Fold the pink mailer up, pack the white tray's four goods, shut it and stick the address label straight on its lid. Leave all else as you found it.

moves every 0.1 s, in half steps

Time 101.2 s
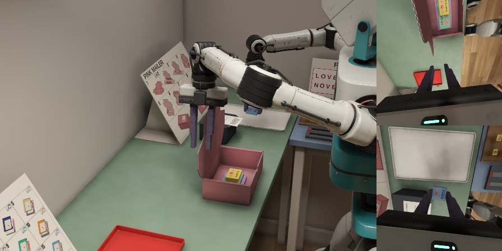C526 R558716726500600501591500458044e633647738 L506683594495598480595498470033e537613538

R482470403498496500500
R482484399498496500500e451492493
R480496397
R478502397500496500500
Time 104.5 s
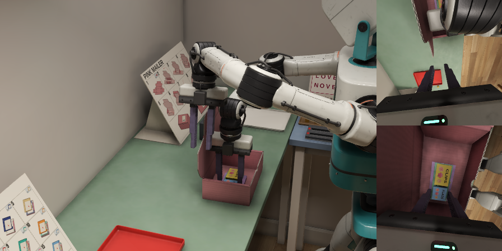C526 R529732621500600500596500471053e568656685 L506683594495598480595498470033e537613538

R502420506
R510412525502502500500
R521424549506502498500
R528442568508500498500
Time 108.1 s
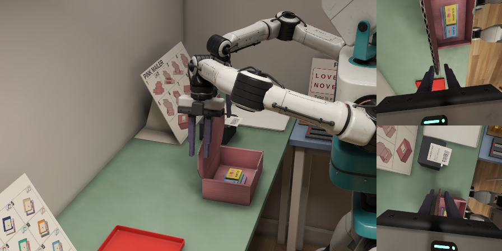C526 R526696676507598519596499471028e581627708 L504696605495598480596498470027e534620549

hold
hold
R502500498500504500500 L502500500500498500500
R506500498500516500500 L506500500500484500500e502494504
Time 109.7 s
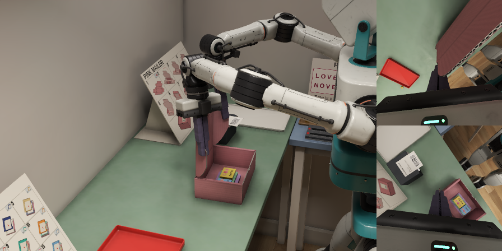C526 R528696671517598509541502409002e579628705 L508696608509598483585502553002e534621552

R495504488501536510500 L503504512504464508500e504488494
R495504488501536510500 L503504512504464508500
R493504488501536510500 L501504514504464508500
R491504489499534510500 L499506514506464508500
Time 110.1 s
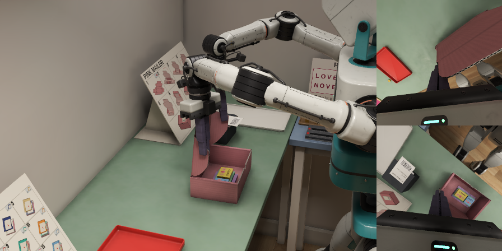C526 R527697668512599506514504401002e580627707 L509697610507599488567504574002e535619551

R491504489499534510500 L499506514506466508500
R489506489499536512500 L499506514506466508500
R489506489499536512500 L499506516508464508500
R489506489497534512500 L499506516508464508500e504490492
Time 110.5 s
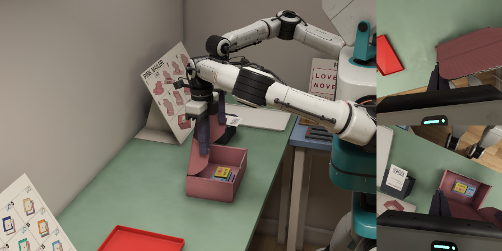C526 R525698666506600502487503401002e582627708 L509698613504600495544503590002e535618549

R489506489497534512500 L497506514508466508500e504488492
R493508490499528516500 L501508512511472511500e505486484
R500512492501520522500 L502514508511480519500
R508518494506512528500 L508518502510490527500
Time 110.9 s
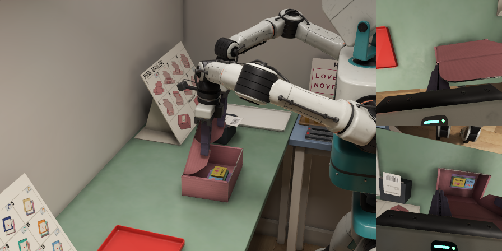C526 R524700664492600502468499405002e585626712 L509700616492600503527500596002e536614545

R512524497510504533500 L512524497510498531500
R514526497512500535500 L514526495510500533500
R516526497512500533500 L516528493510500533500
R516530497510500533500 L518530493510500533500
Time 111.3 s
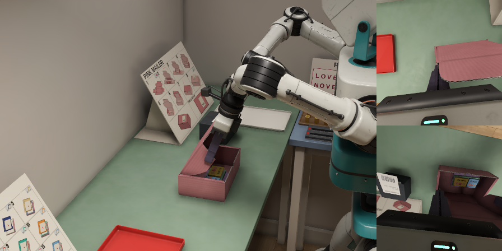C526 R527706663465593510469499405002e590626717 L512706615466593511528499596002e539609540

R516532497510500533500 L518532493508500534500
R514532499512500533500 L516534493508500532500e489518513
R510530499510500531500 L512530495510500529500e479542509
R504518498505500520500 L506518498507500518500e487528509
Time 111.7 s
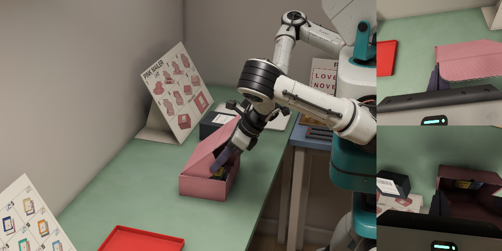C526 R530713662444581516470499405002e590630718 L515712613444581517529499596002e537612543

L502506500
hold
L500500500502500500500
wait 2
R500500500500502500514
hold
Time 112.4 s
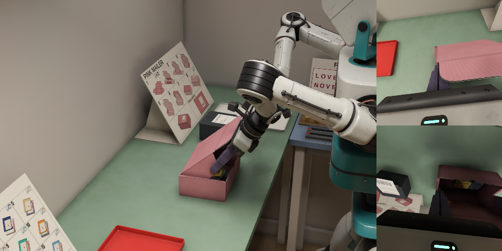C526 R530713662444581517470499405002e589631718 L515712613444581517528499596002e537613544

hold
hold
hold
hold
R504494500
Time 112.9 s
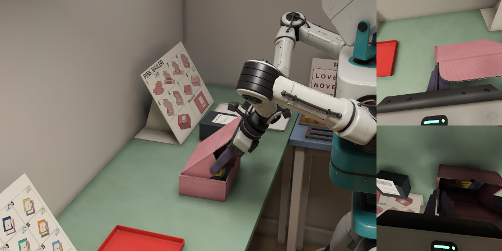C526 R530713662444581517469499405016e589631717 L516712614444581518529499596002e537613544

R520472495
R534452492
R536454502e523468511
R531466518500498500500
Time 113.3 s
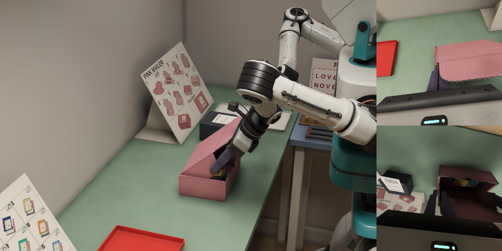C526 R536705661444581517470499405016e592626719 L516712613444581518529499596002e537613544

R528478540504492496500
R525482555505484490500
R515470549507478486500
R504456532507474484500
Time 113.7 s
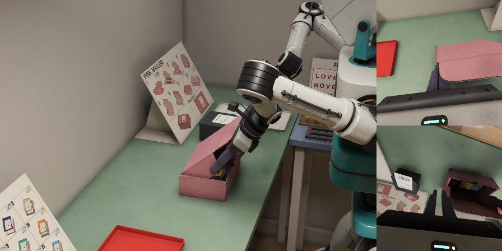C526 R542699671447584514480503402016e608624728 L516712614444581517529499596002e537613544

R491448511509472483500
R482444497509470483500e510464491
R479442491509470483500
R479440489509472483519
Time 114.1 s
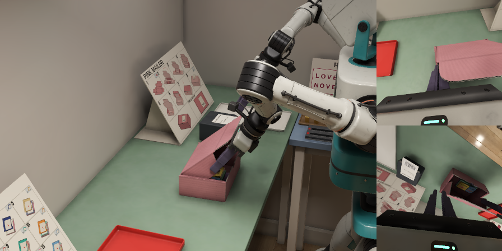C526 R538686672456589508503510401016e611617727 L516712613444581518529499596002e537613544

R479446483509472483500
R476452471507470484538
R475468457507470484500
R477482447509472485535
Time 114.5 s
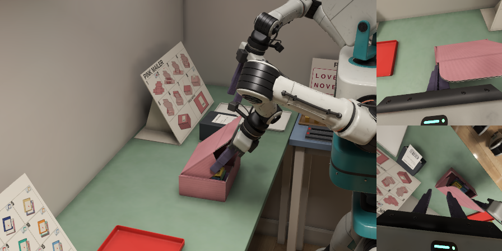C526 R533676666466594504527514405054e604611721 L516712614444581517529499596002e537613544

R478492441509472485500
R480496439507472486520e444484443
R480500441507472484500
R481506443509472485506
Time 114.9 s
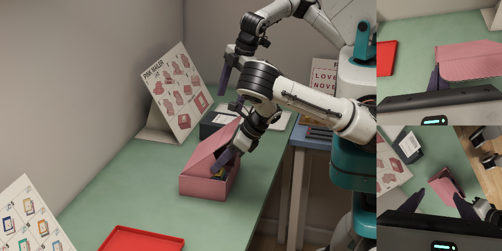C526 R529675653477597504548515414094e591608708 L516712613444581517528499596002e537613544

R483528453507476490500
R490550465504484492500
R501552480
R511542491500498500500 L500500502500500500514
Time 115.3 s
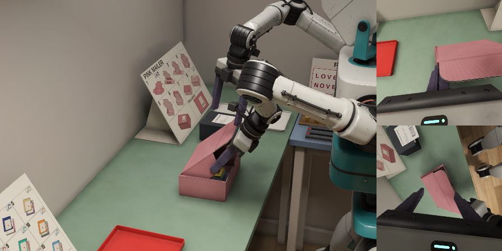C526 R527684644484599505560514421100e583612701 L516712613444581518528499596002e537613544

R510524497
hold
R500508502 L500500502
hold
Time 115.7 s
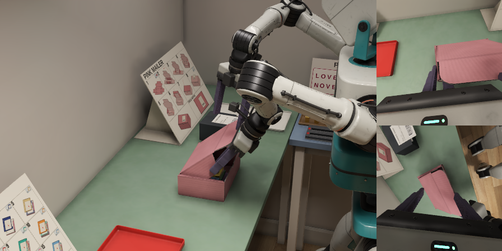C526 R528686644484599505561514422100e583613702 L516713614443581518529499596016e537613544

hold
L502494500
L518472495
L533450488
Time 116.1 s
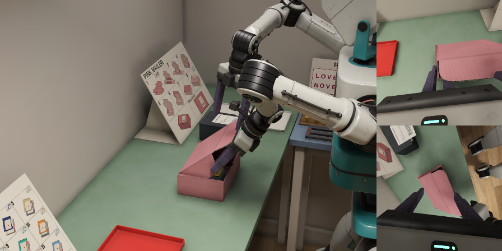C526 R528686644483599505560514422100e583613702 L517710613444581518529499596016e538611543

L529452478
L514466465500500498500
L493488442503502490500
L473506425507504480500e520538359
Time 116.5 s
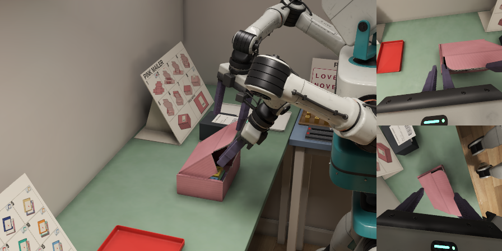C526 R528687644483598505560514421100e583613702 L520703605446582519529497596016e541607530

L446518441509506477500e514572365
L424526471509506477500e505578412
L414530501509506477500e492560468
L413530523509506477500
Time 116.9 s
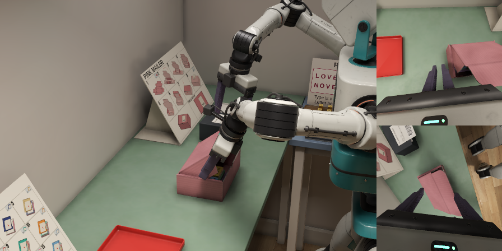C526 R528686644483598505560514422100e583613702 L505708598463589527532485594016e542622510

L414528533507506480500
L414528537507506480500
L414528539509508479500
L416528541509508479516
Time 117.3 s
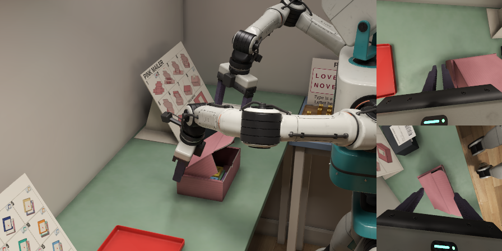C526 R528686644483598505560514422100e583613702 L486714606480592534532474591016e535631520

L431530550509506479500
L450530565507506482531
L485530581507506482500
L518528593509506479519e494542597
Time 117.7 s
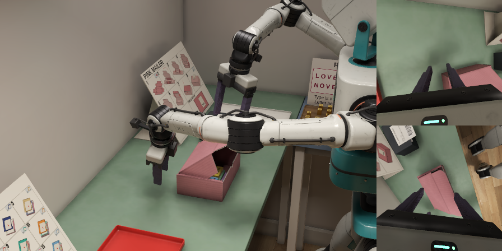C526 R528686644483598505560514422100e583613702 L475720619497592540531463587047e530644541

L538526596507504486500e499524582
L546522593504502494508
L548522591500502498500
L547524587
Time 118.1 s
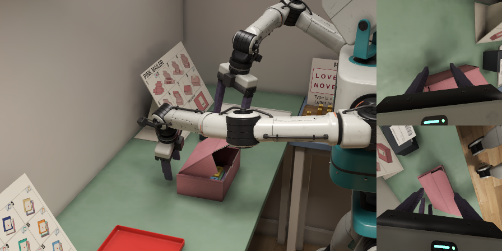C526 R528686644483598505560514421100e583612702 L485726639505590543530458585070e531649557

L545514553
L543506511
L526500492
hold
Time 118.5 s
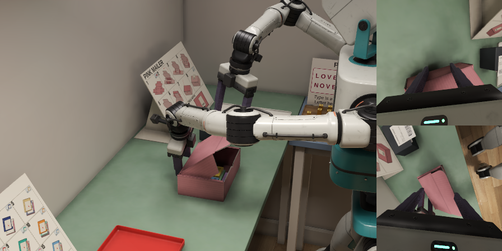C526 R528686644484599505561514422100e583612702 L492727646504590543531458585070e531648557

hold
hold
R500510500505502514500 L506502500
R506520498510502527500
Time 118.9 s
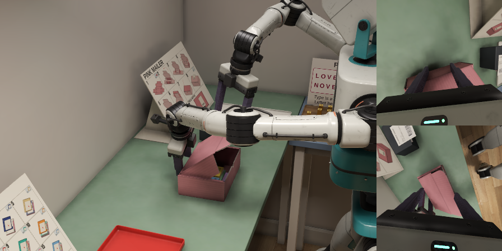C526 R529687644481598506560516422101e583612702 L493727645504590542531458585070e531648557

R504528500510502533500
R498536500510502533500
R488542505510502533500 L508504502
R480544505510504531500e489500479
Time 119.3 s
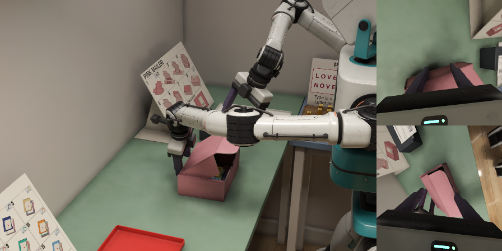C526 R531694643459591512555535424101e584610702 L492727645504590543531458586070e531648557

R482548505e483510479 Le500494500
R482550505502502508500e481522487
R480548505
R482544505
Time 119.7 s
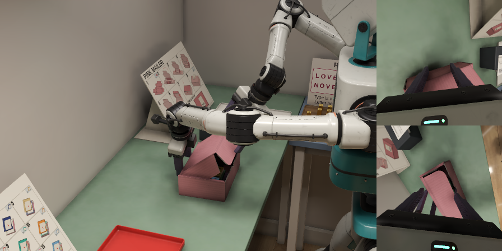C526 R528704644453587514551540424100e581614700 L493727645505590543531458586070e531648557

R482534505
R484526505500500500500
R488518505497500490500
R492510504495502480500
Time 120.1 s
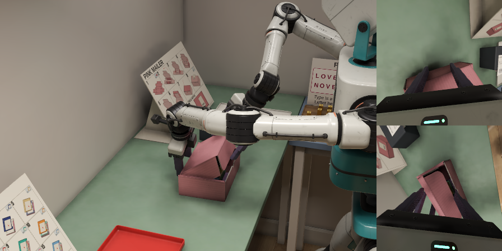C526 R525710645456589513553538424100e579618700 L493727645505590543531458586070e531648557

R492506502495502478500
R494506500493500476500
R494506500493500476500
R496508500493500478500
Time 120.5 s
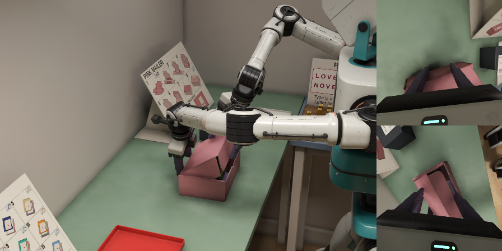C526 R524711646472596509558524423101e578621700 L493727645504590543531458586070e531648557

R500516500
R502522500498502500500
R508524498498502500500e498502498
R510524497498502494504e496506498
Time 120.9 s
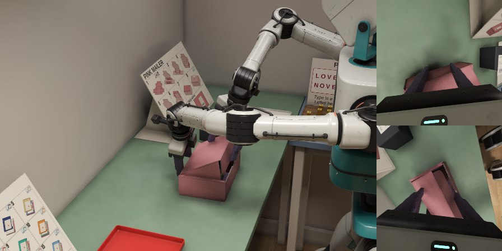C526 R524714645476597508559521422101e577622700 L493727645504590543531458586070e531648557

R508518500495502488500
R508514500491502483509
R508514502491502479500
R506512504491500479515
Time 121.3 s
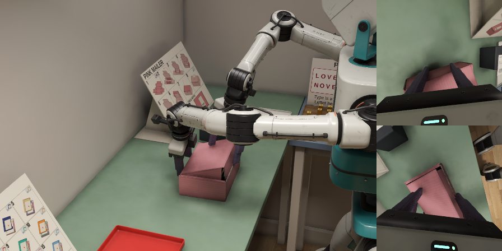C526 R525716645486599505561512422110e576625700 L493727646505590543530458586070e531647557

R512514503491500477500
R516514503493502476500
R514516501495500484500
R510514499496500492500
